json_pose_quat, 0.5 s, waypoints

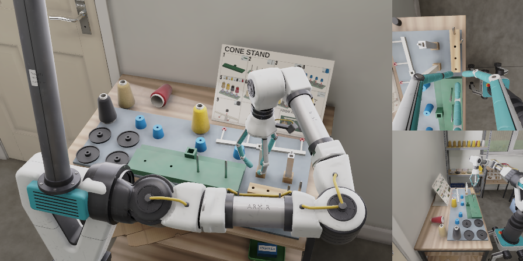R 406 -387 145, 1 1 -100, -83 55 0, 26, tips 0 -20 199, 17 10 199, -17 10 199. Base. Camera -488 -485 1103, 70 22 -68, 26 -96 -4
{"arm": {"position": [0.406, -0.387, 0.145], "rotation": [0.004, -0.474, 0.881, 0.001], "gripper": 0.026, "thumb": [0.000, -0.020, 0.199], "index": [0.017, 0.010, 0.199], "middle": [-0.017, 0.010, 0.199]}, "base": [0.000, 0.000, 0.000]}

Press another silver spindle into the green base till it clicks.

{"arm": {"position": [0.388, -0.483, 0.129], "rotation": [0.001, -0.576, 0.817, -0.002], "gripper": 0.027, "thumb": [0.000, -0.019, 0.199]}}
